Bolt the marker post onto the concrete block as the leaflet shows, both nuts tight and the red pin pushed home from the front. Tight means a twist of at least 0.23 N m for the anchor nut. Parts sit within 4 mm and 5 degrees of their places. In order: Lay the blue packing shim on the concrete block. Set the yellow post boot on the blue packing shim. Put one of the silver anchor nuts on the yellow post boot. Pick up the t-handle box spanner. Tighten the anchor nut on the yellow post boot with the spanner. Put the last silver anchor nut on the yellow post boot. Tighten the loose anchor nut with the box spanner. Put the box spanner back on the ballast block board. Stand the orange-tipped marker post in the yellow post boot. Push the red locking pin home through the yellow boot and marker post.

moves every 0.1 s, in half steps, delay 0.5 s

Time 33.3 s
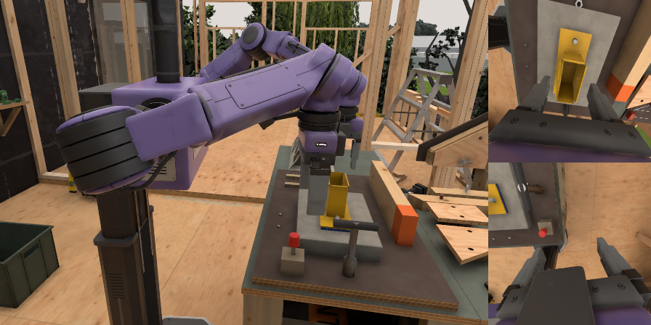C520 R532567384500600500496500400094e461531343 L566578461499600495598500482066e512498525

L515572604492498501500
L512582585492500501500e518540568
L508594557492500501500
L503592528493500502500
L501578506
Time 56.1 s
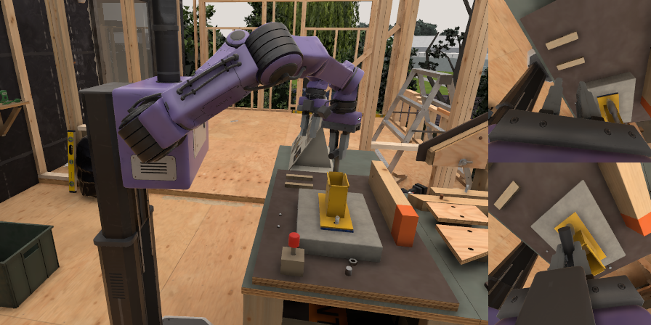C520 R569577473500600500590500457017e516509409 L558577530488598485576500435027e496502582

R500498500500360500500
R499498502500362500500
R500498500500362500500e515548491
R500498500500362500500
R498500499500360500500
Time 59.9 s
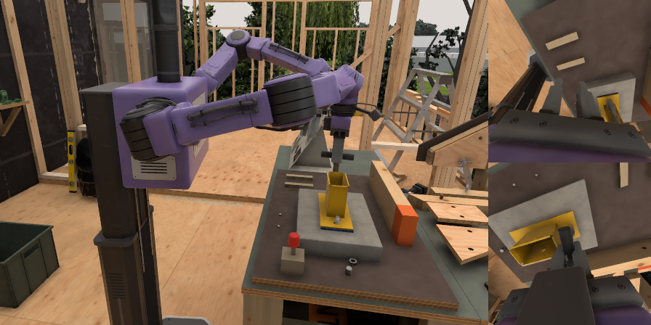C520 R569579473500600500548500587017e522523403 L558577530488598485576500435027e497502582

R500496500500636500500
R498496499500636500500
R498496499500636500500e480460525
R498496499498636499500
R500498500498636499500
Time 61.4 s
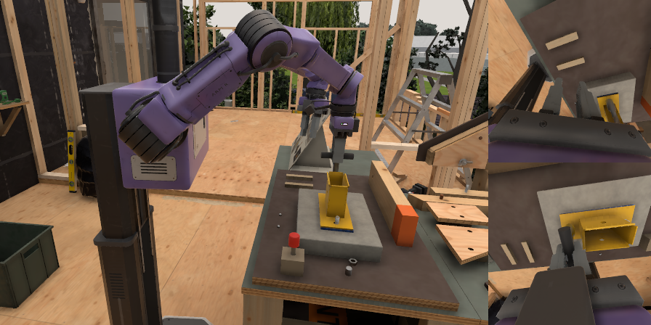C520 R569579473500600500470500405017e509499420 L558577530487598485576500435027e496502582

R500486500498448499500e510508477
R498492499500410500500
R497496500500380500500
R498498499502366501500
R500498500502362501500e529532457
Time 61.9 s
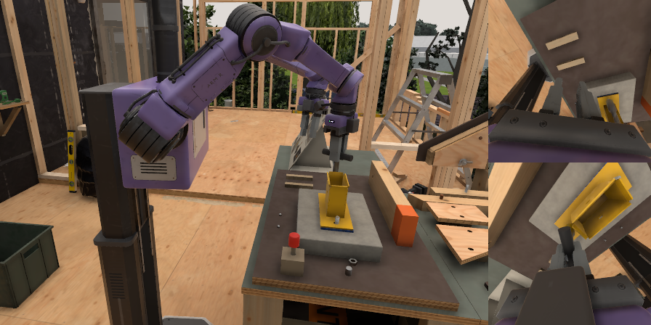C520 R569578473500600500429500429017e506496425 L558577530488598485576500435027e496502582

R500498500500360500500
R500498500500362500500
R500498500500362500500e527538465
R500498500500362500500
R500498500500360500500
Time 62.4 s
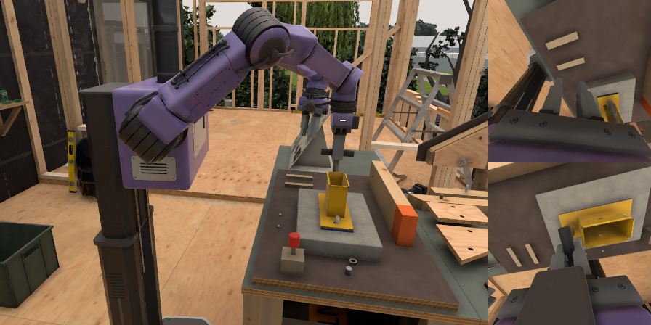C520 R569577473500600500500500400017e510500417 L558577530488598485576500435027e496502582

R500498500500360500500e524544473
R498498499500360500500
R497498500500360500500
R498500499500362500500e519548479
R499500502500360500500
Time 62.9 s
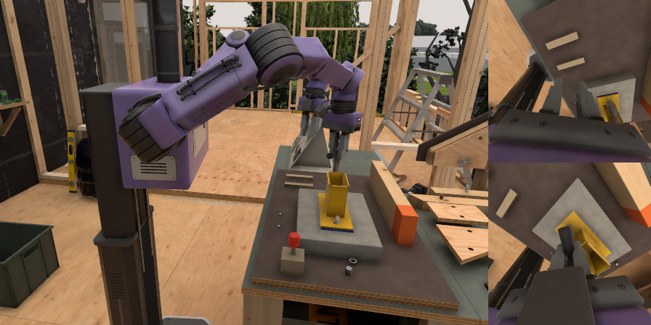C520 R569577473500600500585500447017e515508410 L558577530488598485576500435027e496502582

R500500500500362500500
R500498500500360500500e516548487
R500498500500360500500
R498498499500360500500
R500498500500362500500e512548494
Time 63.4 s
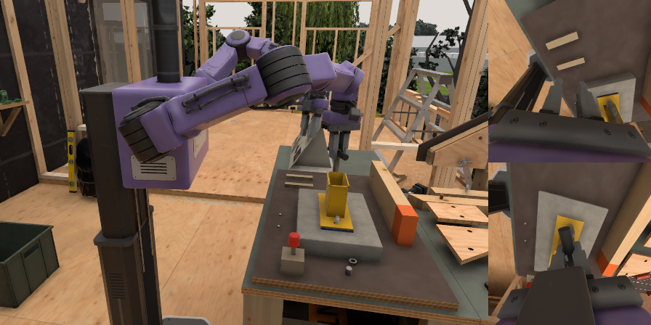C520 R569577473500600500590500543017e520517405 L558577530488598485576500435027e496502582

R500498500500362500500
R499498502500360500500
R500498500500360500500e508546499
R497498500500360500500
R497500500500360500500e508550503
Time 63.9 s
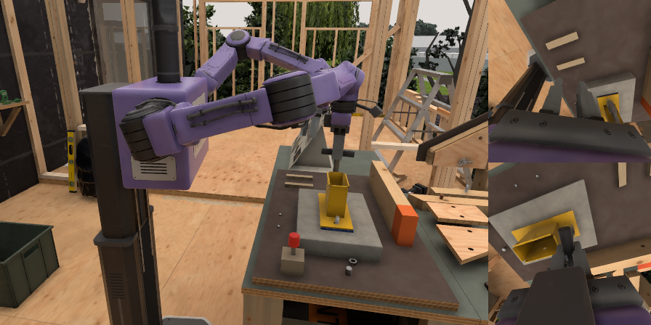C520 R569577473500600500512500599017e523526403 L558577530488598485576500435027e496502582

R497500500500364500500
R500500500500396500500
R500498500
R500498500500476500500
hold
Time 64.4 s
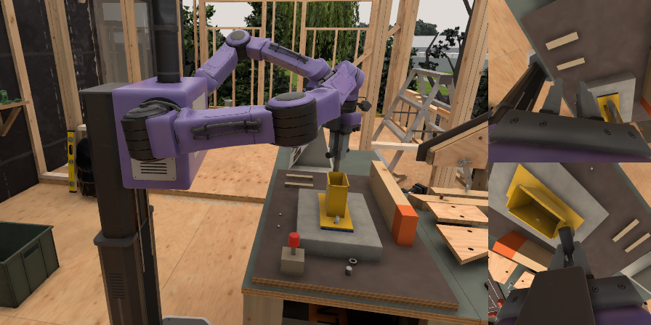C520 R569577473500600500422500563017e525536403 L558577530488598485576500435027e496502582

hold
hold
hold
R498498499
R498500499e502506501
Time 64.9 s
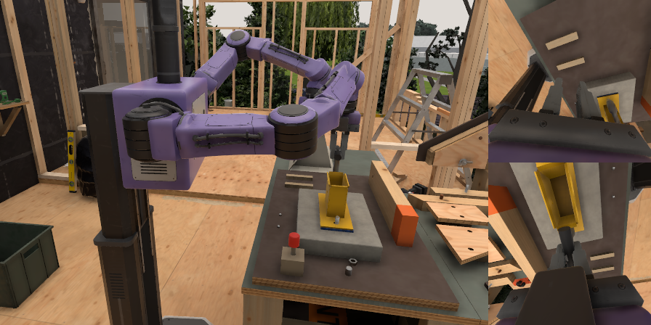C520 R569577473500600500402500522017e525540404 L558577530488598485576500435027e496502582

R498504499e502508501
R498508499e502510501
R498512499e502512501
R500510500500506500500
R500506500500522500500
R500502500500548500500
R500498500500586500500
R500498500500614500500e495460493
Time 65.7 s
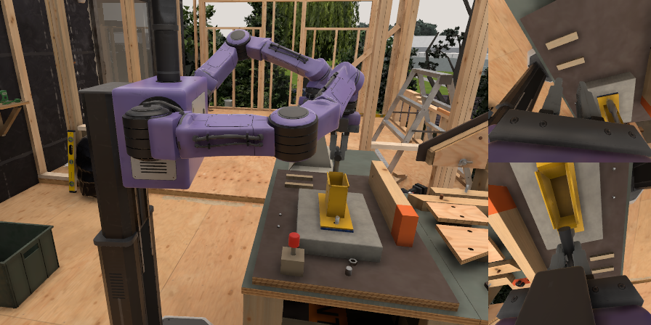C520 R569578473500600500402500522017e525542403 L558577529487598485576500435027e497502582

R500498500500632500500
R500498500498636499500e494460498
R500496500498638499500
R500496500498638499500
R500496500500638497500e490452503
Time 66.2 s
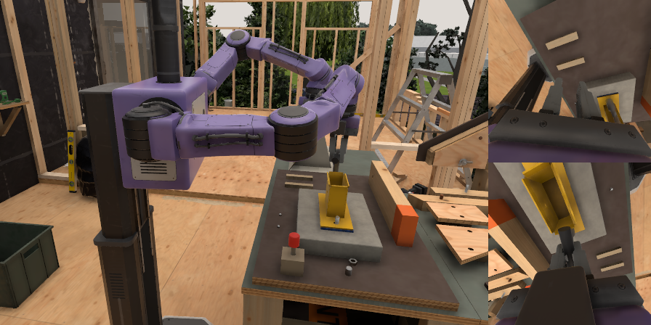C520 R569580473500600500414500551017e525538403 L558577529488598485576500435027e496502582

R498496499500640497500
R498498499500640497500
R500498500500638500500e488454509
R500498500500638500500
R500498500500638500500e487458513
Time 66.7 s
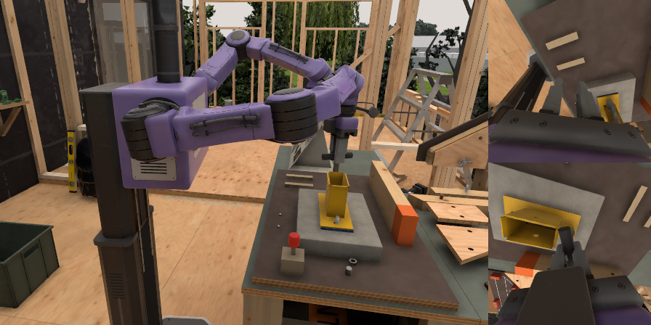C520 R569580473499600500495500600017e523529403 L558577530487598485576500435027e497502582

R500496500500640500500
R498496499500640500500e484458518
R500496500500638500500
R498496499500638500500
R500496500500638500500e480458525
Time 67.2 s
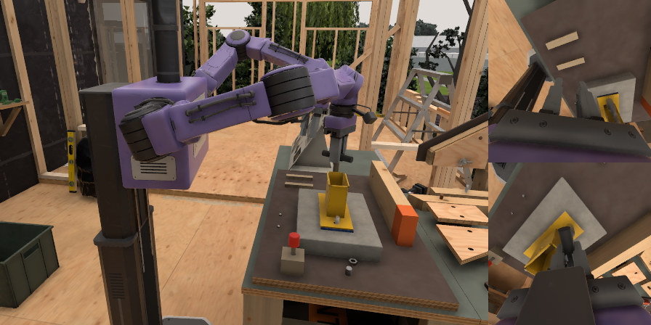C520 R569580473500600500581500558017e521519404 L558577529488598485576500435027e497502582

R500496500498640499500
R500498500500640500500
R498498499498638499500e478460531
R498498499498638499500
R498496499498638499500
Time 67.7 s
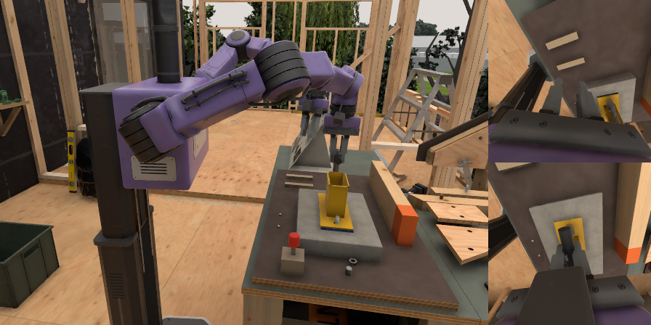C520 R569580473500600500593500463017e517510409 L558577529487598485576500435027e496502582

R498496499500638500500e473468540
R498496499500638500500
R498496499498638499500
R498494499498616499500e477478538
R500490500498566499500
